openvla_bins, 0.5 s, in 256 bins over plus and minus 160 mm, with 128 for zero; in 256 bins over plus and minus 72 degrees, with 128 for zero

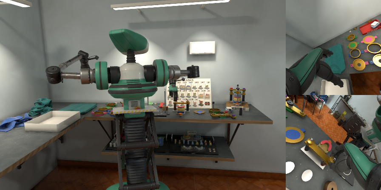R 286 40 1927, 2 98 19, -2 19 -98, 17, tips 15 33 123, 24 65 125, 6 64 125, -10 43 56, -22 42 51. L -458 -141 1816, 2 98 18, 16 18 -97, 96, tips 15 12 123, 21 -106 124, 4 -106 125, -13 -107 122, -28 -104 102. Base. Camera 523, -3 -98 -19

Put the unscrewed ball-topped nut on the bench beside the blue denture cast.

106 115 136 128 138 130 5 128 128 128 128 128 128 128 128 128 128 128 128 128 128 128 128 128 128 128 128 128 255 128 128 128 128 128 128 128 128 128 128 128 128 128 128 128 128 128 128
